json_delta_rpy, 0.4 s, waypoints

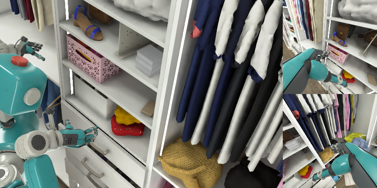R 225 -69 333, 21 89 -41, 96 -27 -10, 63, tips 10 -8 81, 14 69 82, 3 70 83, -8 70 80, -19 69 68. L 83 268 320, 84 17 -52, 23 -97 5, 63, tips 10 8 81, 14 -69 82, 3 -70 83, -8 -70 80, -19 -69 68. Camera 266 -716 1057, 12 72 -68, 99 -9 8

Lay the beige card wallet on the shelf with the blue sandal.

{"right": {"position": {"x": 0.1, "y": 1.4, "z": -0.6}}, "left": {"position": {"x": 63.6, "y": 14.8, "z": -12.9}, "rotation": {"roll": 11.2, "pitch": 14.5, "yaw": -18.5}}}
